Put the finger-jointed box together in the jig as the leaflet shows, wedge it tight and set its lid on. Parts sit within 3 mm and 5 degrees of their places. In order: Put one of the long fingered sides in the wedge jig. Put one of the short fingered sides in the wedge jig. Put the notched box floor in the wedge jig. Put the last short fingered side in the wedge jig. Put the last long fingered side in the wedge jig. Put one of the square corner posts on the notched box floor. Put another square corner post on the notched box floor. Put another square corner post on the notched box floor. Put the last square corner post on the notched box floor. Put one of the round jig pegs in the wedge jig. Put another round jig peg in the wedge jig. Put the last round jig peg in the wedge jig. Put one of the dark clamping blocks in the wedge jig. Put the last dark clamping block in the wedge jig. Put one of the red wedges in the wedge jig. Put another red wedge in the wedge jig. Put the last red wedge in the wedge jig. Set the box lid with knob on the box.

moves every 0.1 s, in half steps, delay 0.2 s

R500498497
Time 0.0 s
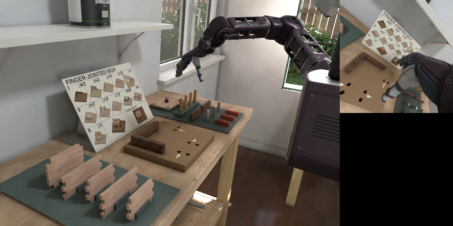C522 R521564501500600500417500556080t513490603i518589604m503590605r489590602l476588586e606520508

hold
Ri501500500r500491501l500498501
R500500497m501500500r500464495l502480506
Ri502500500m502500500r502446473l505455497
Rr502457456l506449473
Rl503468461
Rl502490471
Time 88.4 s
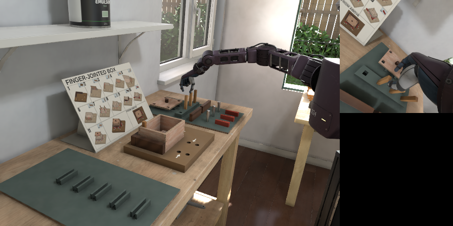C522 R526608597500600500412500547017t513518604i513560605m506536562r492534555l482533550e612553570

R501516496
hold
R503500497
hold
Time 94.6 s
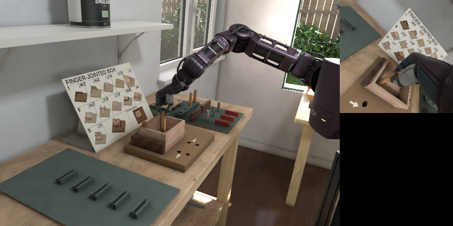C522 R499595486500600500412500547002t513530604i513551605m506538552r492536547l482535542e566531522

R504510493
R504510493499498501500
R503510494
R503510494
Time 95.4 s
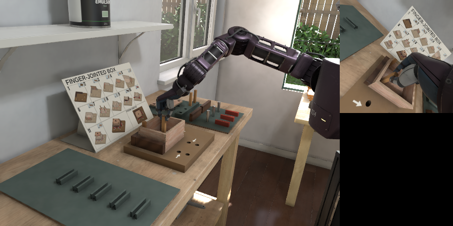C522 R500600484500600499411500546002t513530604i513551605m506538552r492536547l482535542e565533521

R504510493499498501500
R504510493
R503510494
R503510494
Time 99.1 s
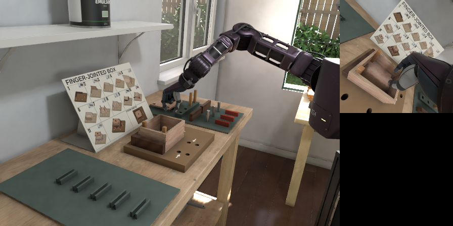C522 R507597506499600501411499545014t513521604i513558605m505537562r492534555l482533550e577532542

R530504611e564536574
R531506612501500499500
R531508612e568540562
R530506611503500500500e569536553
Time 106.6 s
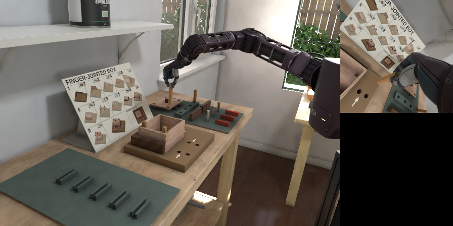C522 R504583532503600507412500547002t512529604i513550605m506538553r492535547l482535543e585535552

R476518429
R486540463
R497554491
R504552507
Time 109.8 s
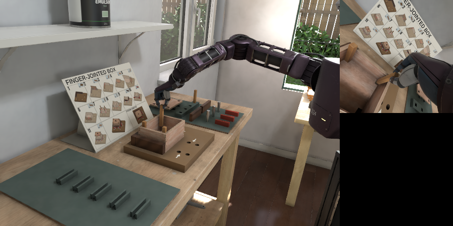C522 R497601519500600508411496546002t513529604i513550605m506538553r492535547l482535543e573541541

R501508501
R501510501501500501500
R501510501503500503500
R501510501
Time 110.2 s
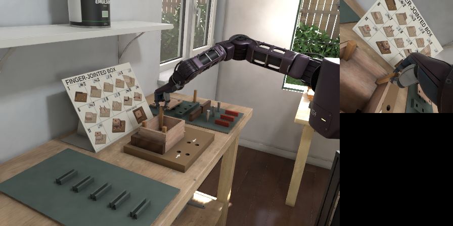C522 R497604520499600509411495546002t513529604i513550605m506538553r492535547l482535543e573542541

R501512499
R501512499
R501512499
R501510499
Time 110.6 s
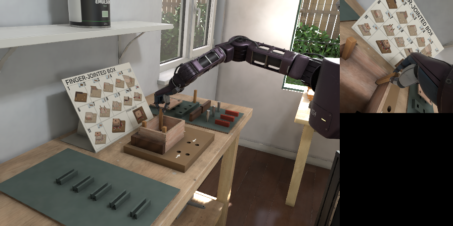C522 R496606520498599510411494546002t513529604i513550605m506538553r492535547l482535543e573543541

R501508499499500499500t503513496r500501500
R501506499
R501506499496500499500
hold
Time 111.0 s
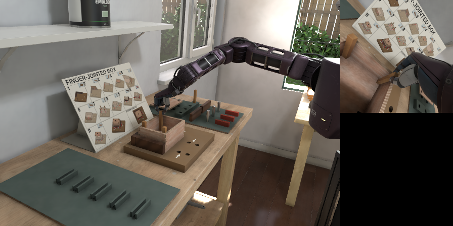C522 R496608520499600509411495546002t513529604i513550605m506538553r492536547l482535543e572544541

R503502500
hold
hold
Rt501513496
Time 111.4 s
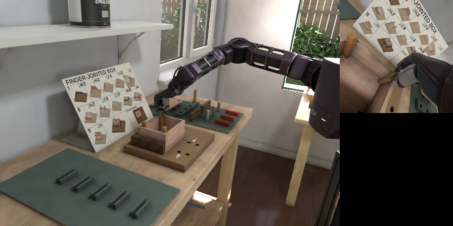C522 R496609520499600508411496546002t514529604i513550605m506538553r492536547l482535543e572545541

Rt500506498i501493498
Rt500499500i500501500
Rt500498500i500502500
Rt501496500i500504500
Rt500493500i500506500m500499502r500500501l500499502
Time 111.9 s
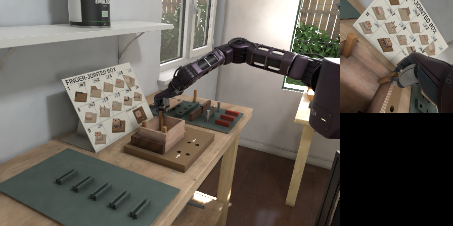C522 R496609520500600508411496546004t513528604i513552605m506538553r492536547l482535543e572545541

Rm500499503r500497503l500499503
Rt499496500m500499506r500498505l501498503
Rm500499506r500499503l501499504
R503486497m500500505r500500502l500500503
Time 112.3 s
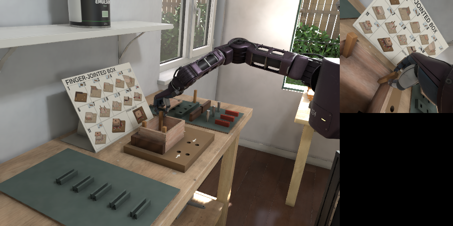C522 R496609521500600508411496546014t513521604i513558605m506537556r492534550l482534545e572545541

R503468497m500500502r500500502
R504448504m500500502l500500501
R510434516r500500502l500500501e518468516
R521444541501500499500r500500502e532468530
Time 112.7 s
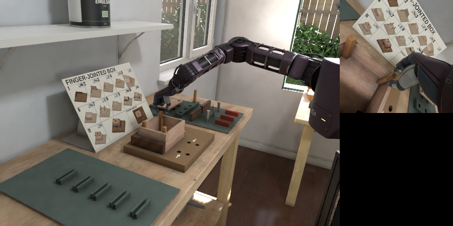C522 R496604521499600508411496546014t513520604i513558605m506536561r492534553l482533548e573542542

R534468573503500497500l500500501
R542492595
R548504607503500497500r500500501
R548506607503500497500
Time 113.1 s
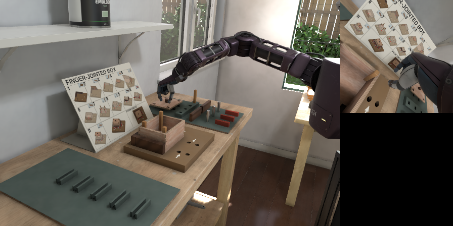C522 R502597533501600509411496546014t513520604i513558605m506536562r492534555l482533550e582539550

R549506605503500497500
R548506607503500497500
R549508608503500497500
R548508607503502497500
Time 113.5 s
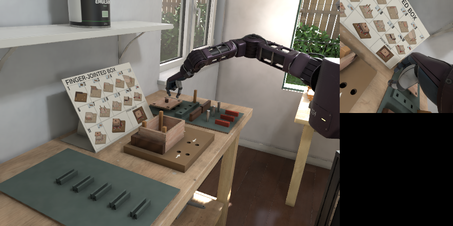C522 R511599555502599510411497546014t513520604i513558605m506536562r492534555l482533550e595543561

R549506608503502497500
R548506610503502497500
R548506607503500497500
R548508607503500497500
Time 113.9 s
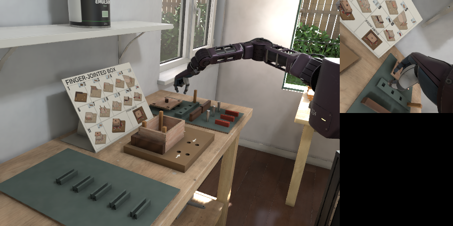C522 R520600576504599512411498546014t513520604i513558605m506536562r492534555l482533550e606547568

R548506607503500497500
R548506610
R548506607503502497500
R547506605504502499500
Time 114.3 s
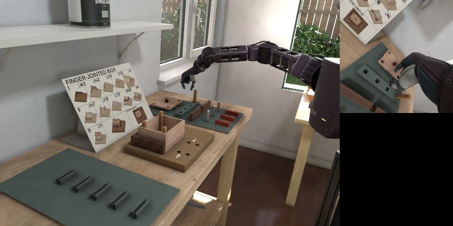C522 R530602598506599513411499546014t513520604i513558605m506536562r492534555l482533550e614551571

R547508605506500497500
R541506591
R530504565
R518500536
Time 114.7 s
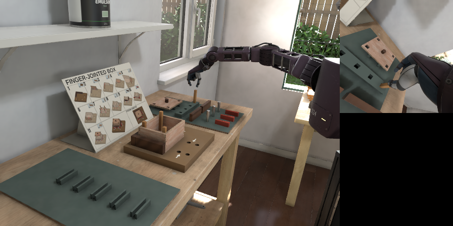C522 R538603616508599515412500547014t513520604i513558605m506536562r492534555l482533550e616552571

R507498513
hold
hold
hold
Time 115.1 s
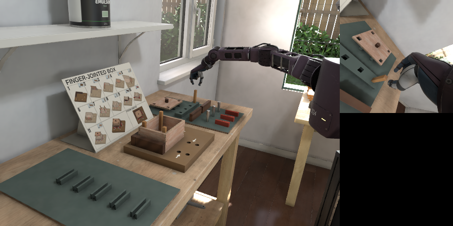C522 R541604623508599515411500546014t513520604i513558605m506536562r492534555l482533550e615553571

hold
hold
R501500496
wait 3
R500508497t500498500i500502500
R500520497500502500500
R500536497
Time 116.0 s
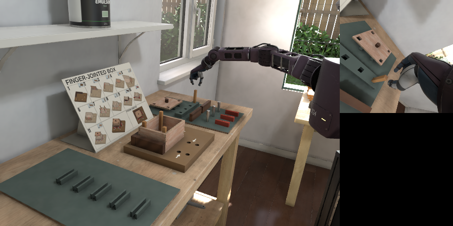C522 R541604623508599515412500547014t513520604i513559605m506536562r492534555l482533550e615553571

R501544496
R501542496
R501530496
R501516496
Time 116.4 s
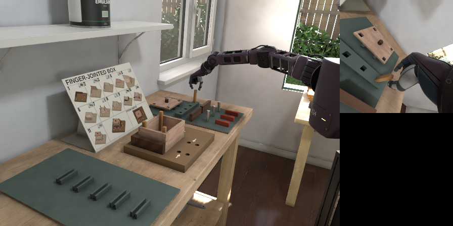C522 R541611623508599515412500547017t513519604i513560605m506536562r492534555l482533550e614554571

Re490494498
Re492492497
Re492492497
Re492492497
Re492492497
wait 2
Rt500505500i500495500
hold
Ri500495500
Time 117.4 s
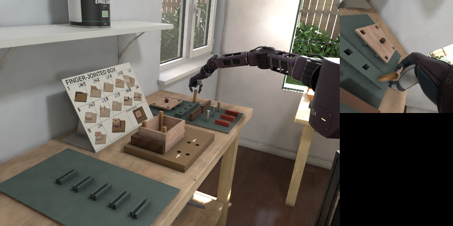C522 R541615623508599515412500547017t513519604i513560605m506536562r492534555l482533550e613556571

Rt500504500i500494500
Ri500495500
Rt499503500i500494500
Rt499504500i500494500
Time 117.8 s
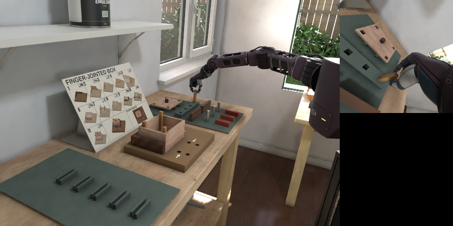C522 R541615623508599515412500547009t513524604i513554606m506536562r492534555l482533550e613556571

Rt500504500i501494500
Rt501504499i501495498
Rt501509497i502490496m500500498r500500498l501500499
Rt502515494i503485493m500500497l501500498
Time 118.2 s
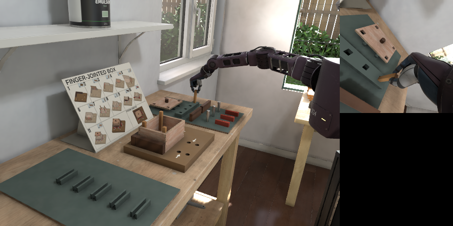C522 R541614623508599515412500547004t512526605i513550607m506536562r492534555l482533550e613556571

Rr500500497
R500496497t501516495i502485494m500500497l500500498
R500480497m500500497r500500498l500500498
R501456496r500500498
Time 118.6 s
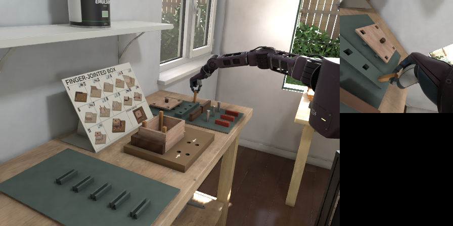C522 R540615623508599515412500547003t513527604i515548605m506536559r492534553l482533548e613556571

R501422496t502515495m500500497r500500498l501500498
R502396493
R500386486m500500498r500500498l500500498
R496390470
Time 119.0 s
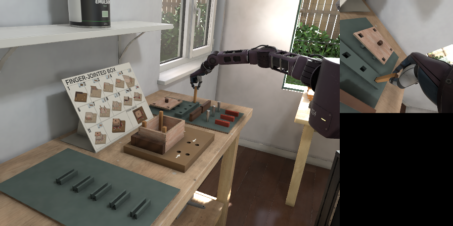C522 R540605623508599515412499547003t513527604i513548605m506537555r492533551l482533546e615553571

R487418440m500501498r500501498
R477444411
R473474392
R469488382
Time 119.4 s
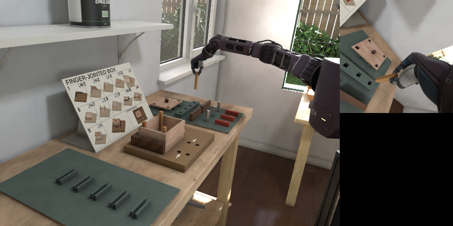C522 R539586615507599515412499547003t513527604i513548605m506537553r492534549l482533544e618550572

R468498378r499501499l500501499
R468500378499500499500e482484493
R469500379
R469498379
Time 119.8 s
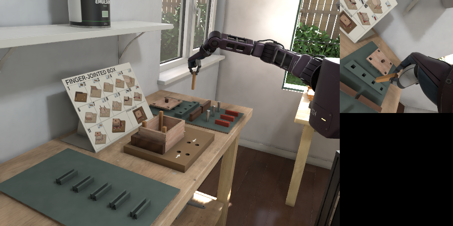C522 R533584594508598516412499547003t513527604i513548605m506538553r492535548l482534543e616549571

R471498378
R469498379
R469498379e447466474
R469498379e442452467
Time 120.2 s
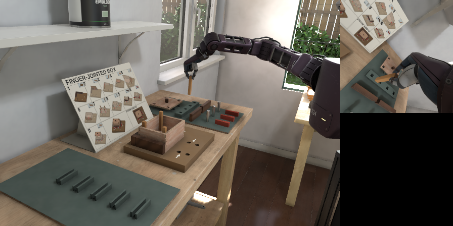C522 R527583570508598516412499548003t513527604i513548605m506538553r491535547l482534543e608545568

R471496378e440442458
R472498379e437444450
R472498382e436442440
R471496384e434448433
